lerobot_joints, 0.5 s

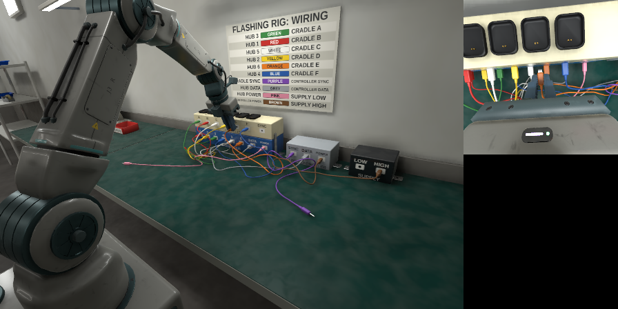R joints -15 34 4 86 -13 40 25, 683 170 110, 37 1 -93, 1 -100 0, 12. Torso joints 461. Base. Camera 22 -413 382, 68 61 -40, 64 -77 -9
{"j1.pos": -14.5, "j2.pos": 33.8, "j3.pos": 4.1, "j4.pos": 85.6, "j5.pos": -12.8, "j6.pos": 40.5, "j7.pos": 25.0, "grip.pos": 11, "t1.pos": 461.1, "forward.pos": 0.0, "left.pos": 0.0, "turn_left.pos": 0.0}

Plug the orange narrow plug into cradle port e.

{"j1.pos": -14.3, "j2.pos": 35.2, "j3.pos": 4.3, "j4.pos": 83.0, "j5.pos": -12.6, "j6.pos": 41.6, "j7.pos": 24.5, "grip.pos": 0, "t1.pos": 461.1, "forward.pos": 0.0, "left.pos": 0.0, "turn_left.pos": 0.0}
